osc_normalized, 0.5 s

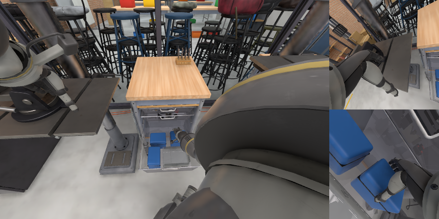R 475 -454 439, -5 -6 -100, 84 -55 -1, 81, tips 6 -1 104, 18 110 90, 2 102 101, -14 99 97, -26 106 69. L 573 -50 1073, 4 -9 -100, -100 6 -4, 81, tips 13 10 103, 18 -89 104, 3 -90 105, -11 -90 102, -24 -88 86. Head -48 47. Camera 248 -59 1258, 46 -50 -73, -74 -67 0

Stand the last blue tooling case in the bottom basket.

[-0.059, 0.066, 0.422, 0.000, 0.000, 0.000, -1.00, 0.029, -0.162, -0.072, 0.000, 0.000, 0.000, 0.006, 0.063, -0.066, 0.012, 0.073, -0.061, 0.000, 0.000, 0.000, 0.000, 0.000, 0.000, 0.000, 0.000, 0.000, -1.00, 0.000, 0.000, 0.000, 0.000, 0.000, 0.000, 0.000, 0.000, 0.000, 0.000, 0.000, 0.000, 0.000, 0.000, 0.000, 0.000, 0.000]
